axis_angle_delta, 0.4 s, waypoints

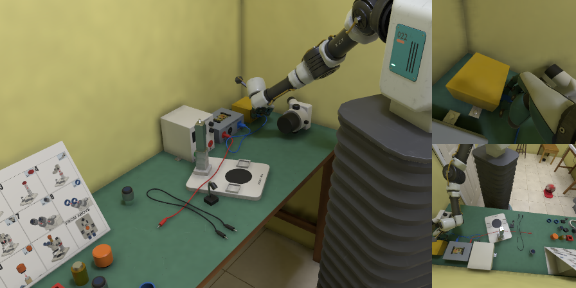R 56 -783 744, 17 -24 -95, -89 -46 -4, 4, tips 13 35 106, 18 62 109, 6 46 62, -10 43 55, -22 42 51. Base. Camera 757 680 1570, -28 -81 -51, -94 35 -4

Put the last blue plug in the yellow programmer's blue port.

position: 0.9 -0.8 0.4; rotation: 0.15 -0.91 -0.39 1.3; gripper: 0.0; thumb: 0.8 2.7 -1.9; index: 0.6 -2.9 -2.3; middle: 0.0 0.0 0.0; ring: 0.0 0.0 0.0; little: 0.0 0.0 0.0
base: 0.0 0.0 0.0
